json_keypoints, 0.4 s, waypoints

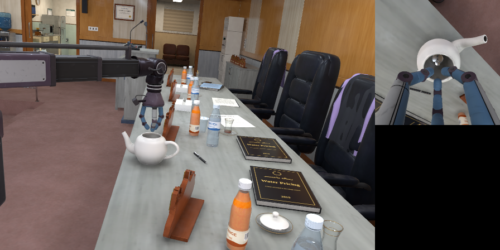R 514 -546 155, 0 0 -100, 98 18 0, 18, tips 0 -17 147, 15 9 147, -15 9 147. Camera -800 -568 547, 96 -9 -27, -7 -99 9
{"arm": {"points": [514.0, -545.9, 274.8, 495.1, -549.4, 154.8, 532.9, -542.6, 154.8], "thumb": [0.0, -17.0, 146.5], "index": [15.3, 8.7, 146.7], "middle": [-14.6, 8.9, 146.7]}}

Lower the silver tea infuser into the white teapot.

{"arm": {"points": [513.9, -546.0, 322.6, 495.0, -549.6, 202.6, 532.8, -542.7, 202.6], "thumb": [0.0, -16.7, 146.4], "index": [14.6, 8.6, 146.3], "middle": [-14.6, 9.1, 146.7]}}
